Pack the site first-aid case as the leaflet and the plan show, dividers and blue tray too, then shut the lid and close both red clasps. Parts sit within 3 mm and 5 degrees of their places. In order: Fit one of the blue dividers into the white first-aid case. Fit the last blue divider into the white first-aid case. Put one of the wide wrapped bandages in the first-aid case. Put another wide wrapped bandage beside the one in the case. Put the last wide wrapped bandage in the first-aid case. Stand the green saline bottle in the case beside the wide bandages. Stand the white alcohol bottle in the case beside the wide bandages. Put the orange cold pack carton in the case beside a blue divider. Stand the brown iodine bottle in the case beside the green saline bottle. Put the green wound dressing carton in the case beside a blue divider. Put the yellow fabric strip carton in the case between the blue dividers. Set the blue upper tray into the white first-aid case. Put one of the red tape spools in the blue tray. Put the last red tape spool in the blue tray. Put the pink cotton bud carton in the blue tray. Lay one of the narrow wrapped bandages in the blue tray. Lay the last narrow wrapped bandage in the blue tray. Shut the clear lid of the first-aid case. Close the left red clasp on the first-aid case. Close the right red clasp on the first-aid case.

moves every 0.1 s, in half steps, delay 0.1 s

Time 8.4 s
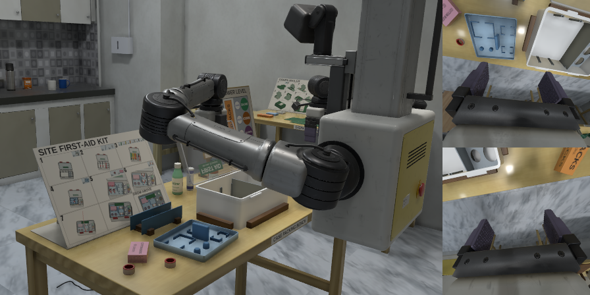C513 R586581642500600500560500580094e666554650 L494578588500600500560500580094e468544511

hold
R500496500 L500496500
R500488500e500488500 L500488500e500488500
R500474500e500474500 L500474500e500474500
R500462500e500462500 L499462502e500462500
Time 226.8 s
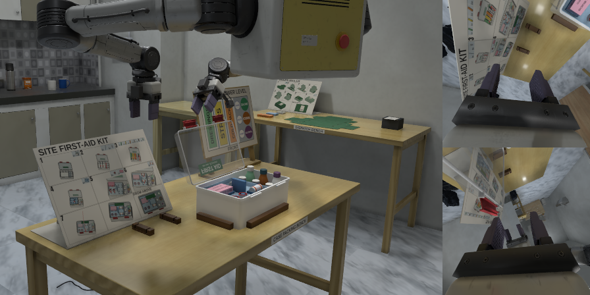C513 R483559643471568433577475442054e576510678 L442561606499600500589500455057e402493538

R458544519
R482552506
R499554498
R508552494
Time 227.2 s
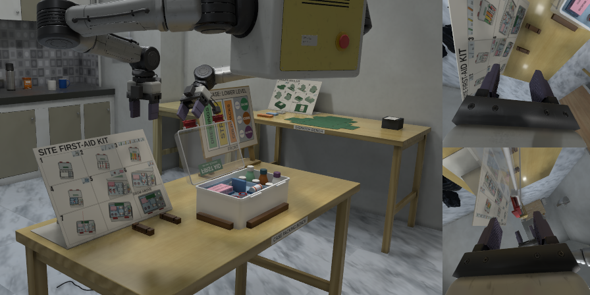C513 R473567647472568432577474442060e565515674 L442561606499600500589500455057e402493538

R510544494e501516494
R507530496
R504518499
hold
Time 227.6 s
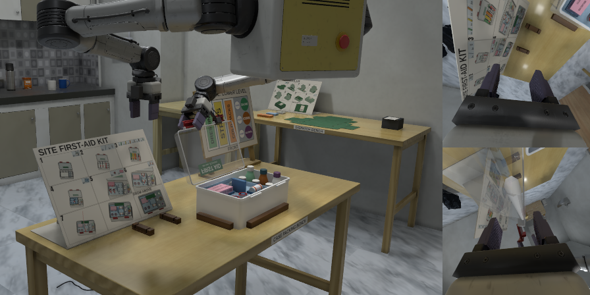C513 R475576645472568433577474442060e565519672 L442561606500600500589500455057e402493538

hold
R500500500
hold
R500500498500500500495
R508496494501500502500
R518492486506500508490
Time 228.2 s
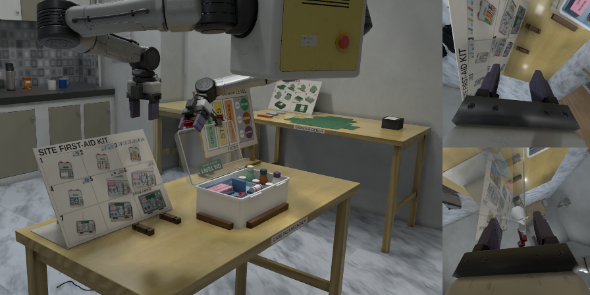C513 R475577645472568433577474441060e566520672 L442561606500600500589500455057e402493538

R533484475511502513500
R546478466516502518500
R556480458517500523500
R559484455518500525500
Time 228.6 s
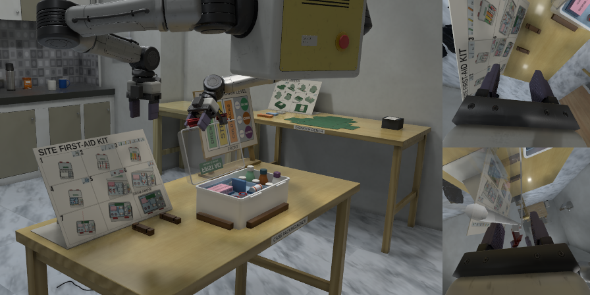C513 R481574641465570438578486439050e575518675 L442561606500600500589500455057e402493538

R559488455518500525500
R559492455518500525500
R559500455517500525500e559492504
R559506453517498523500e558502498
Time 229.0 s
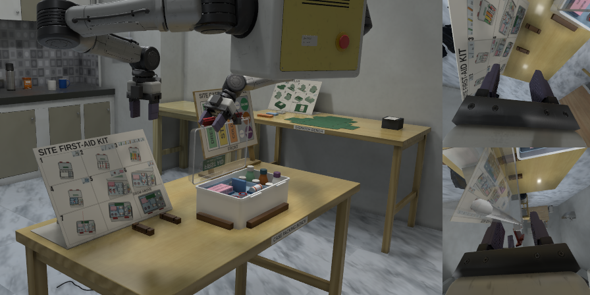C513 R493571631452571448579509439050e590515678 L442561606500600500589500455057e402493538

R557512454519498523500
R556516456520500526503
R556524456520500528500
R556530458520500528504
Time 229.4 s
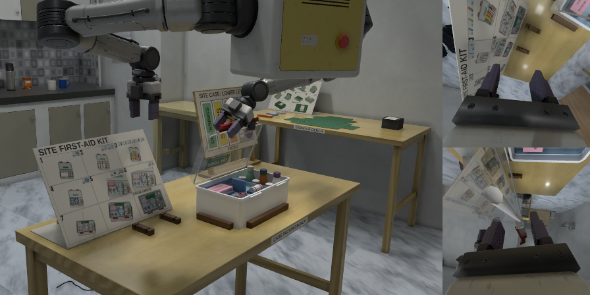C513 R505573622440568457576530442050e603519676 L442561606500600500589500455057e402493538

R553536460520500526500
R551542461518500525500
R548548463517500523500
R546554464518500521504
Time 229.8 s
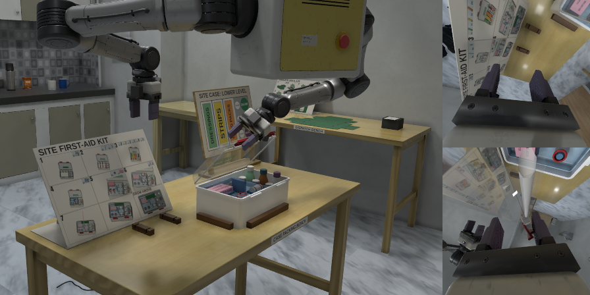C513 R516580613428561466568552448054e620532664 L442561606500600500589500455057e402493538

R541560467516500520500
R538564470514500520500
R533564475514500518500
R528564478515500516500
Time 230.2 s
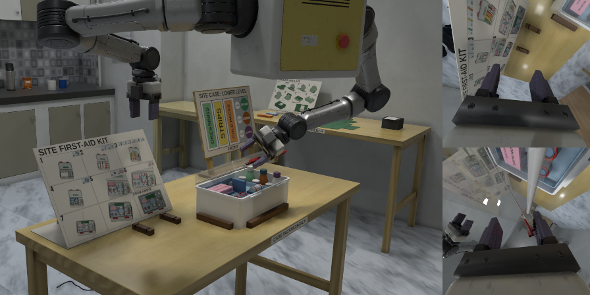C513 R525593606420553472559566454058e633542649 L442561606500600500589500455057e402493538

R521558482511500513500
R517550488508502510503
R512536493
R508526494501500502500
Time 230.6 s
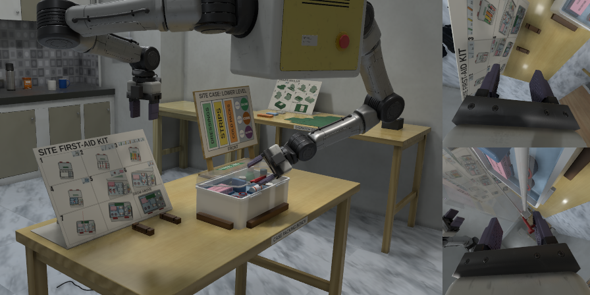C513 R530605603415546477552576460058e640548635 L442561606500600500589500455057e402493538

R504518499
R502512499
R502508499
R500506498
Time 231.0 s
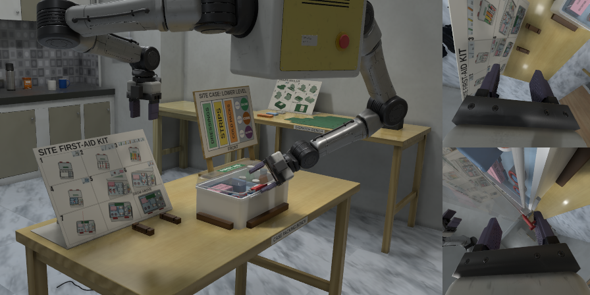C513 R531609602414546477551576461061e641550632 L442561606500600500589500455057e402493538

R500504500
R500504500
R500506498
R500506498
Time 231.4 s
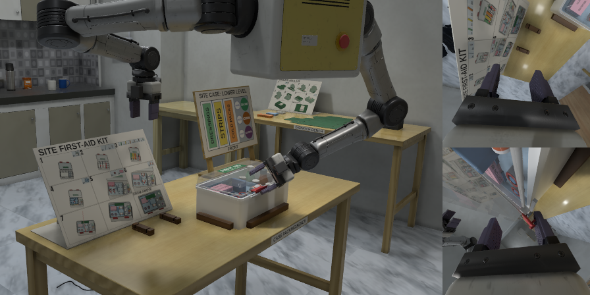C513 R531610602414546477551576461061e641550631 L442561606500600500589500455057e402493538

R502506499
R502506500
hold
R500502500
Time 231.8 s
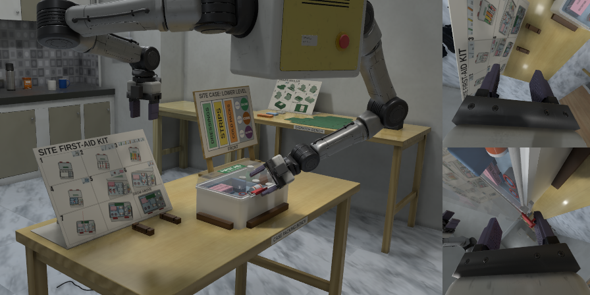C513 R532611601414546477551576461061e641551631 L442561606500600500589500455057e402493538

hold
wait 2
R507502496
R515502489
R526502480
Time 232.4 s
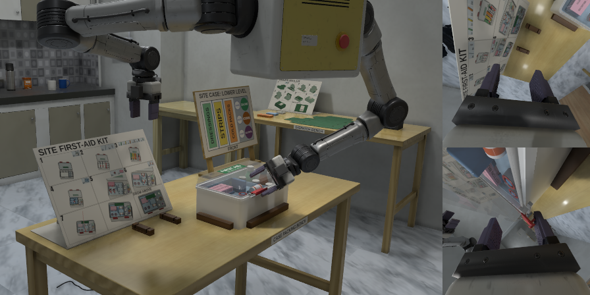C513 R532612601414546477551576461061e641551630 L442561606500600500589500455057e402493538

R531504475
R533512473
R530518477
R523526483
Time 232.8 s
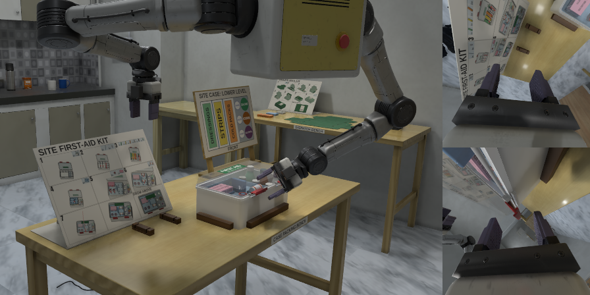C513 R538613596414546477551576461061e646550625 L442561606500600500589500455057e402493538

R513532491
R505534495
R500532498
R502528499
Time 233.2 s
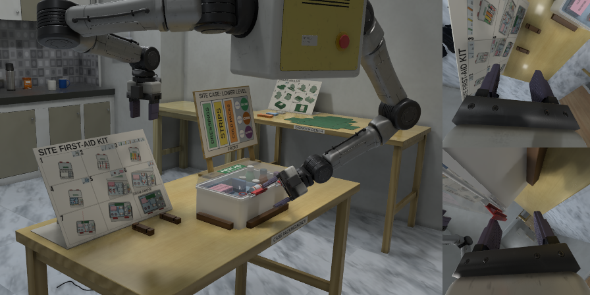C513 R541619594414546477551576461061e647552620 L442561606500600500589500455057e402493538

R502526500
R500522500
R498516501
R498512501
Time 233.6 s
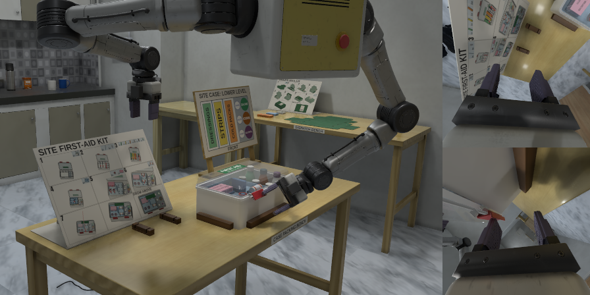C513 R541624594414545477551577461061e645554618 L442561606500600500589500455057e402493538

R495508503
R493504504
R495502505
hold
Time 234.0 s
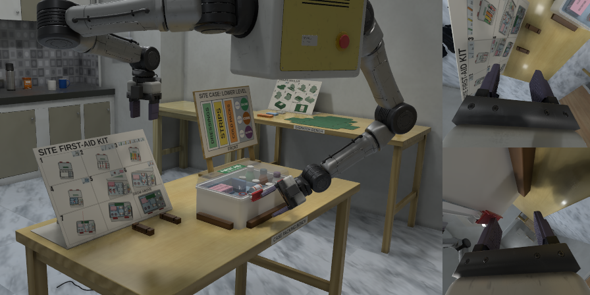C513 R540626594414546477551576461061e643555619 L442561606500600500589500455057e402493538

hold
hold
R502498500
R508492500
R524482512
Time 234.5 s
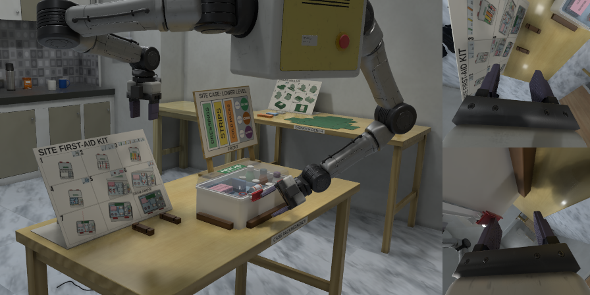C513 R541626594414546477551576461061e643555619 L442561606500600500589500455057e402493538

R538472528
R548462547e545454526
R553458560e546446532
R554464565e540442539
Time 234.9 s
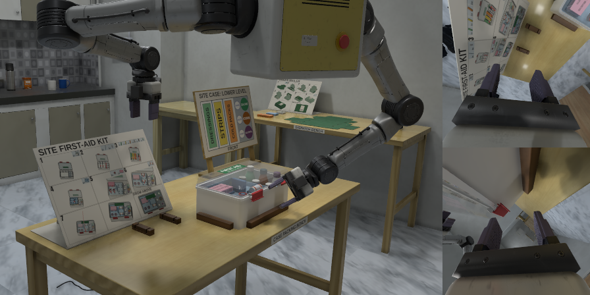C513 R548620601414546477551576461061e650548622 L442561606500600500589500455057e402493538

R553470571
R550482574
R548492574
R539502565
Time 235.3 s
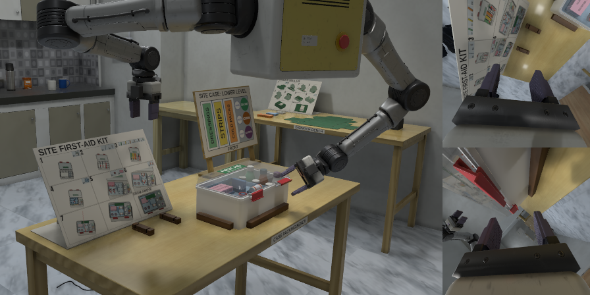C513 R560614616414546477551576461061e657537630 L442561606500600500589500455057e402493538

R531508551
R519518531
R511526515
R503532503
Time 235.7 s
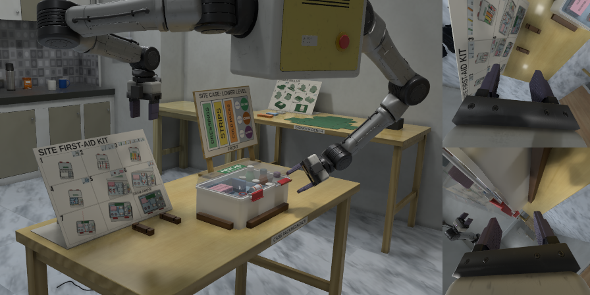C513 R565617626414546477551576461061e658532634 L442561606500600500589500455057e402493538

R500532498
R502530499
R502526499
R500520500
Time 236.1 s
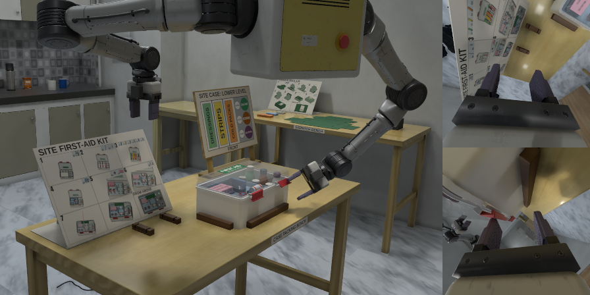C513 R566623626414545477551576461061e655536633 L442561606500600500589500455057e402493538

R498516501
R495512503
R495510503
R495504505
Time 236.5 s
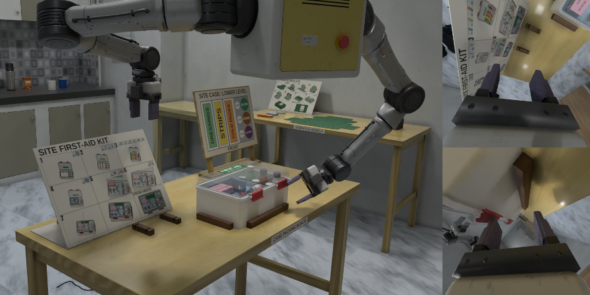C513 R565626626414545477551576461061e654539632 L442561606500600500589500455057e402493538

R495502503
hold
hold
R502496499
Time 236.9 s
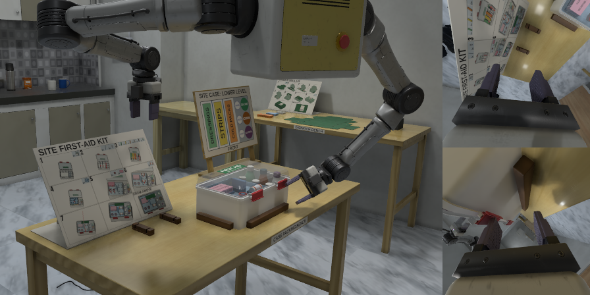C513 R565626626414546477551576461061e653539632 L442561606500600500589500455057e402493538

R508488494
R519472490
R530456489500500500533
R539436493
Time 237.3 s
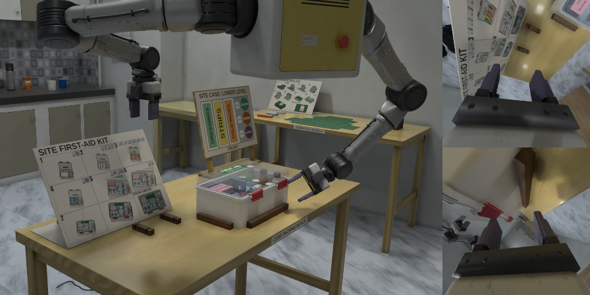C513 R567622625414546477551576461061e655537632 L442561606500600500589500455057e402493538

R545418501
R547406510
R547406512
R535426509
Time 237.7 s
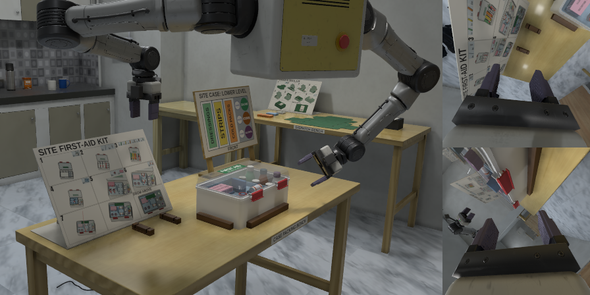C513 R576605625414546477551576461079e665522635 L442561606500600500589500455057e402493538

R523450506
R510476502
hold
R500500500
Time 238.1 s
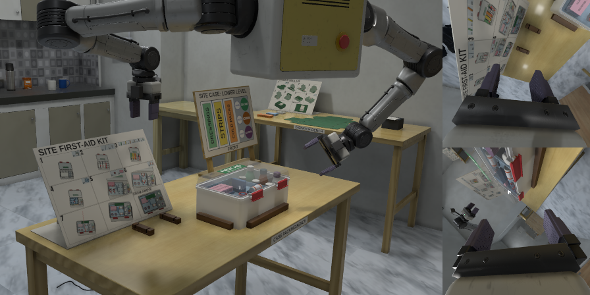C513 R581596626414546477551576461094e669509637 L442561606500600500589500455057e402493538

hold
hold
hold
hold
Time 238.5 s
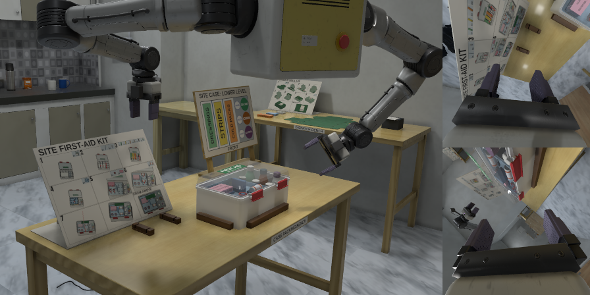C513 R581596627414546477551576461094e669509637 L442561606500600500589500455057e402493538

hold
hold
hold
hold
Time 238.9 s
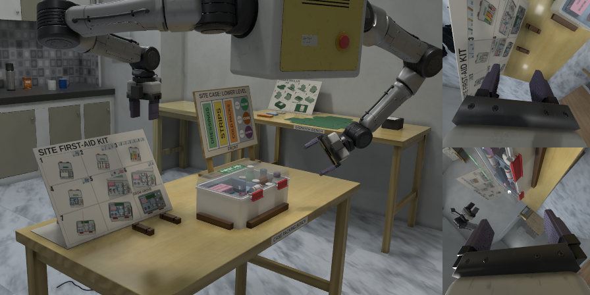C513 R581596626414546477551576461094e669509637 L442561606500600500589500455057e402493538

done
